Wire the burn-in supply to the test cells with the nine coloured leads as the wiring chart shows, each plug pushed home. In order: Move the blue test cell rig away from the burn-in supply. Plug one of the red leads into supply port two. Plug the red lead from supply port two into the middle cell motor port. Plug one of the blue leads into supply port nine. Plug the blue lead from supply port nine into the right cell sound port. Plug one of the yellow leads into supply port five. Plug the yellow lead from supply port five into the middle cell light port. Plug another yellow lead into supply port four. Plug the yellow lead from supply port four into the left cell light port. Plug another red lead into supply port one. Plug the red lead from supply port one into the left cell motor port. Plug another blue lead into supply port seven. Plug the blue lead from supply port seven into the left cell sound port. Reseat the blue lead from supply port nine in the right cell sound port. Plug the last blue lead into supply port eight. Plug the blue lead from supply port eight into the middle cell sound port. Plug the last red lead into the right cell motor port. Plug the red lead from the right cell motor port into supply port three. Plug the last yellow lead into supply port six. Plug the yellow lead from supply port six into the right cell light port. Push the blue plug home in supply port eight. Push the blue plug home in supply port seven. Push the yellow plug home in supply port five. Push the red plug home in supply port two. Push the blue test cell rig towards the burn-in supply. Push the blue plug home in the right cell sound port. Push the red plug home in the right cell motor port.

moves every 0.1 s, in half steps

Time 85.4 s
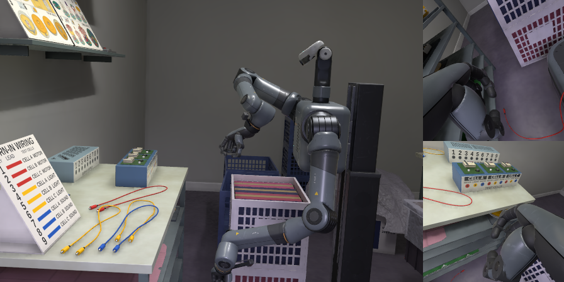C509 R523582678479594475436506576010t517528608i526565609m506543575r487540567e539506752 L522705642509600502525500403010t518473608i526435609m506456575r487460567e592610592

R500538500e500540500 L500538500e501540498
R500542500e500540500 L500540500e500540500
R500542500e500540500 L500540500e499540502
R502540501e500540500 L500540500e500540500
R502538501e500540500 L500540500e500540500
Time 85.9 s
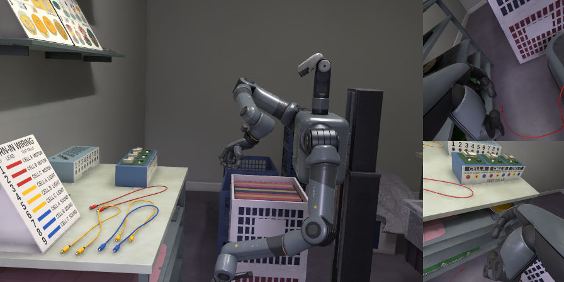C509 R523593678479594475436506576010t517528608i526565609m506543575r487540567e539517752 L522716642509600502525500403010t518473608i526435609m506456575r487460567e592621592

R500538500e500540500 L500538500e500540500
R500538500e500540500 L500538500e500540500
R500538500e500538500 L500538500e500540500
R500540500e500538500 L500540500e500540500
R500538500e500540500 L500538500e500540500
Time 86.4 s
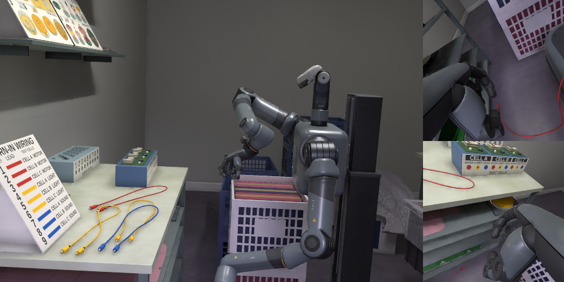C509 R523604678479594474436506576010t517528608i526565609m506543575r487540567e539528752 L522726642509600502525500403010t518473608i526435609m506456575r487460567e592632592

R500538500e500540500 L500538500e501540498
R500542500e500542500 L500542500e500542500
R500542500e500542500 L502542501e500542500
R500542500e500540500 L500540500e500540500
R500538500e500540500 L500540500e500540500
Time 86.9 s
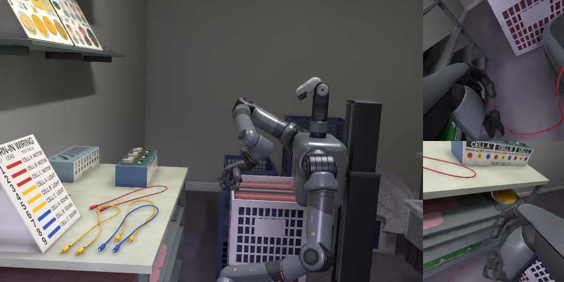C509 R523615678479594474436506576010t517528608i526565609m506543575r487540567e539539752 L522738642509600502525500403010t518473608i526435609m506456575r487460567e592643592

R501540498e500540500 L500540500e500540500
R500542500e500540500 L500540500e500540500
R500538500e502538501 L500538500e501540498
R502540501e502540501 L500540500e500542500
R502540501e500542500 L500540500e500542500
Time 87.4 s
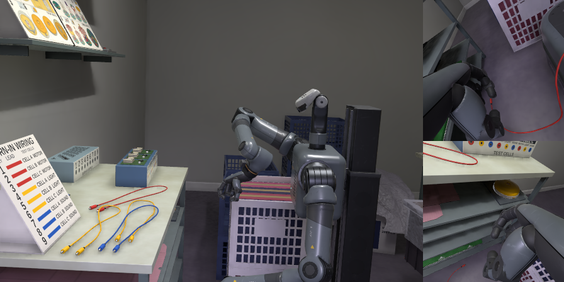C509 R523626678479594474436506576010t517528608i526565609m506543575r487540567e539550752 L522749642509600502525500403010t518473608i526435609m506456575r487460567e592654592

R500540500e500542500 L500542500e500542500
R500540500e500542500 L500542500e500542500
R500542500e500542500 L500542500e500542500
R500542500e500542500 L500540500e500542500
R500542500e500542500 L500542500e500542500
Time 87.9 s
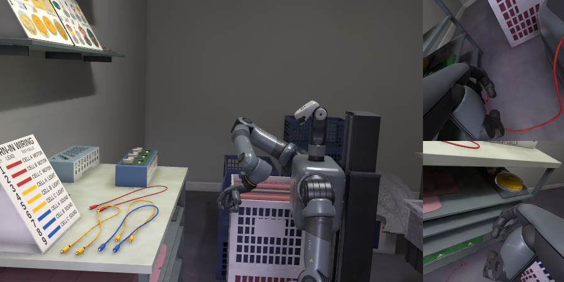C509 R523637678479594474436506576010t517528608i526565609m506543575r487540567e539561752 L522760642509600502525500403010t518473608i526435609m506456575r487460567e592665592

R500542500e500542500 L500542500e500542500
R500538500e502540501 L500538500e501542498
R500532500e503538502 L500530500e505540496
R500524500e503530502 L500524500e505532496
R500516500e502520501 L500518500e501522498
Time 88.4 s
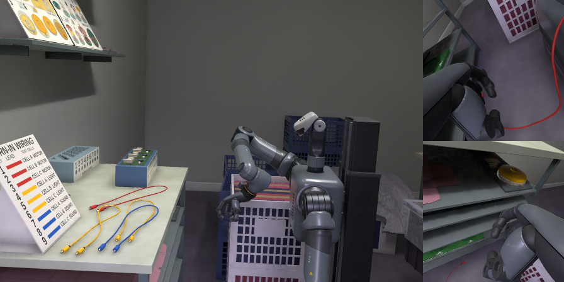C509 R523646678479594475436506576010t517528608i526565609m506543575r487540567e539572752 L522769643509600502525500403010t518473608i526435609m506456575r487460567e592676591

R500510500e500512500 L500512500e500512500
R500506500
hold
hold
R500504500 L500504500
R500514500e500514500 L500514500e500512500
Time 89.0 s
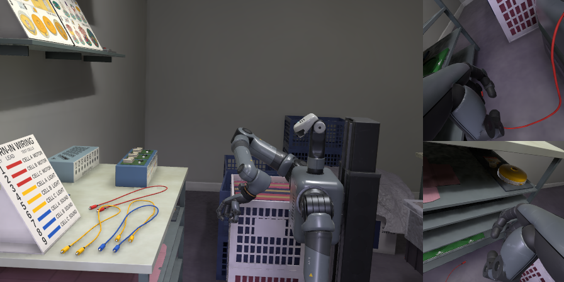C509 R523647678479594474436506576010t517528608i526565609m506543575r487540567e539573752 L522770642509600502525500403010t518473608i526435609m506456575r487460567e592678591

R500528500e500528500 L500528500e500528500
R500540500e500540500 L500540500e500540500
R500550500e498546499 L500550500e498544503
R500552500e497546498 L500552500e495544504
R500546500e498544499 L500546500e499542502
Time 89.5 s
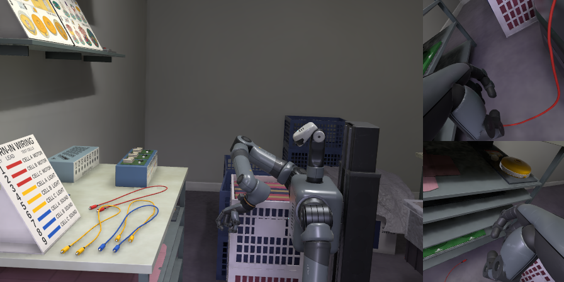C509 R523658678479594474436506576010t517528608i526565609m506543575r487540567e539584752 L522781642509600502525500403010t518473608i526435609m506456575r487460567e592688592

R502544501e500542500 L500542500e500542500
R502542501e500542500 L502542501e501542498
R500540500e500542500 L500542500e500542500
R500540500e500542500 L500540500e500542500
R500540500e500540500 L500538500e501540498
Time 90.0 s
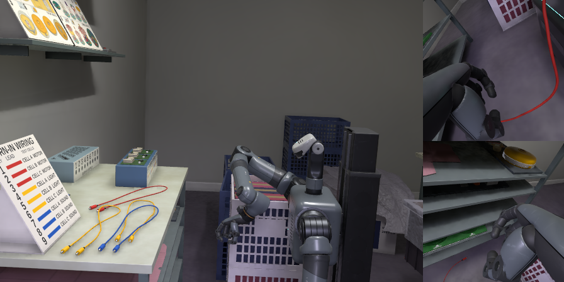C509 R523670678479594475436506576010t517528608i526565609m506543575r487540567e539595752 L522793643509600502525500403010t518473608i526435609m506456575r487460567e592699592

R500540500e500540500 L501540498e501540498
R500532500e503538502 L500534500e504540498
R500520500e505528503 L500520500e505532496
hold
hold
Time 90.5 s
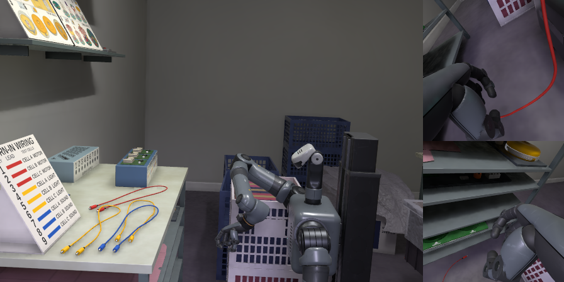C509 R523677678479594474436506576010t517528608i526565609m506543575r487540567e539603752 L523800642509600502525500403010t518473608i526435609m506456575r487460567e593708591

hold
hold
hold
L512514501t500504500i501495500
L523528501t500509500i501491500
